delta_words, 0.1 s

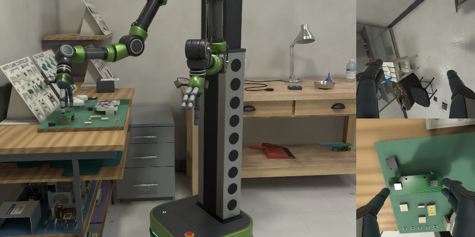R -495 389 1670, 0 100 0, -8 0 100, 108, tips 0 -63 146, 12 62 147, -12 62 147. L 46 343 1353, -17 81 -56, 25 59 77, 126, tips 0 75 145, 12 -74 147, -12 -74 147. Base. Camera 474, 0 26 97, 100 1 0

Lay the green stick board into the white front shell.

R left 2 down 6t500500500i500500500m500500500 L right 0 B500500500
